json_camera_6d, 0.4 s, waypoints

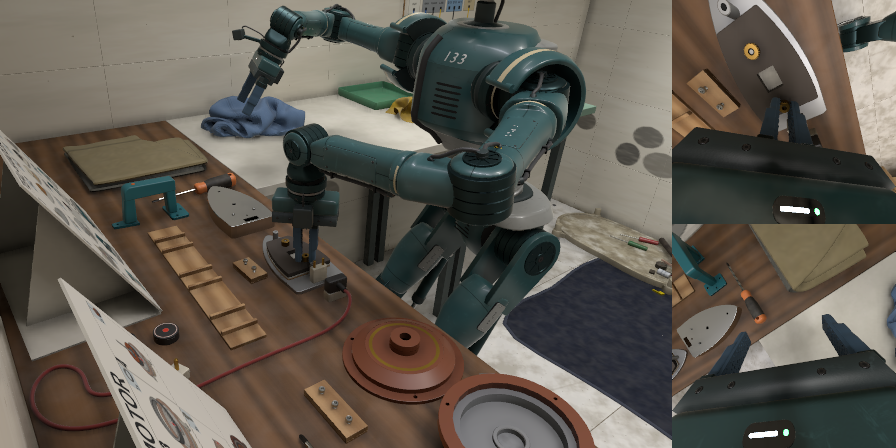R -218 -291 1306, -51 81 30, -26 -47 85, 100. L -55 55 981, -3 88 48, 99 8 -7, 13. Base. Camera 558, 4 -88 -48
{"right": {"position": [-0.218, -0.291, 1.306], "rotation": [-0.824, -0.351, -0.445, -0.257, -0.468, 0.845], "gripper": 0.100}, "left": {"position": [-0.055, 0.055, 0.981], "rotation": [0.097, -0.472, 0.876, 0.995, 0.076, -0.069], "gripper": 0.013}, "base": [0.000, 0.000, 0.000]}

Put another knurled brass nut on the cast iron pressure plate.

{"right": {"position": [-0.219, -0.291, 1.306], "rotation": [-0.824, -0.351, -0.445, -0.257, -0.468, 0.845], "gripper": 0.100}, "left": {"position": [-0.055, 0.056, 0.982], "rotation": [-0.290, -0.468, 0.835, 0.956, -0.111, 0.270], "gripper": 0.028}, "base": [0.000, 0.000, 0.000]}
